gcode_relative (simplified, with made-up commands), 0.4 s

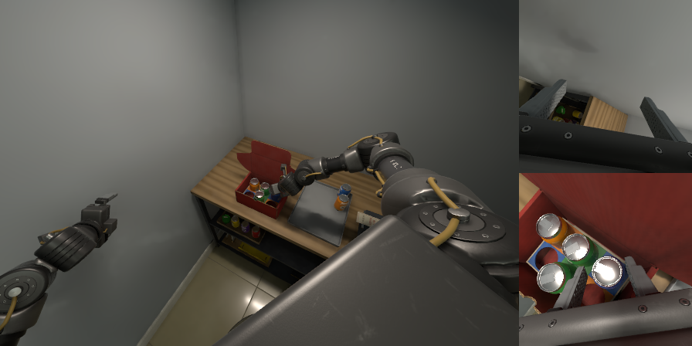R 568 -410 102, 56 -11 -82, -19 -98 0, 57. L 647 213 291, 82 -14 -55, 43 -46 77, 110. Base. Head -31 46. Camera 120 -42 813, 59 -36 -72, -51 -86 0

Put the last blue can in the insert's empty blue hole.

T1 G91 G1 X-43.6 Y-8.4 Z37.6 A0.1 B0.3 C-0.2 S65.6
